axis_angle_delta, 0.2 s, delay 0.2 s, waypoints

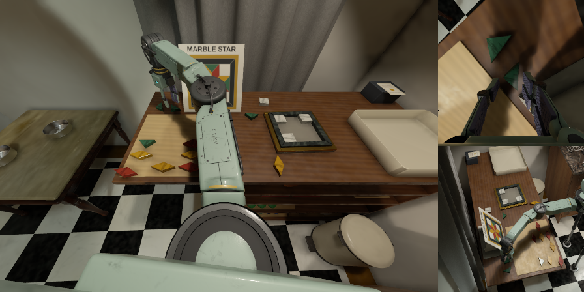R 838 312 858, 0 0 -100, 87 -49 0, 45. Base. Camera 230 7 1302, 61 6 -79, 10 -100 0

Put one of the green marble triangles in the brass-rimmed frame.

position: -0.1 0.0 -2.5; rotation: 0.07 -0.51 -0.86 0.4
